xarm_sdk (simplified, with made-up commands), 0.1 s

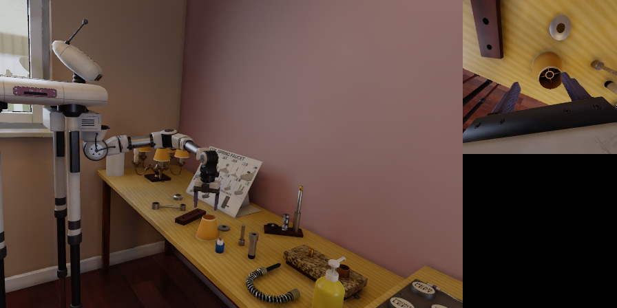R 596 -450 136, 1 0 -100, 66 -75 1, 83. Base. Camera -162 -1518 637, 62 76 -19, 78 -62 9
arm.set_servo_cartesian([595.8, -450.5, 135.9, 179.7, -0.2, 41.5])
arm.set_gripper_position(638)
base.move(0.0, 0.0, 0.0)

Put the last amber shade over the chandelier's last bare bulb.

arm.set_servo_cartesian([591.6, -474.5, 126.5, 179.3, -0.2, 40.0])
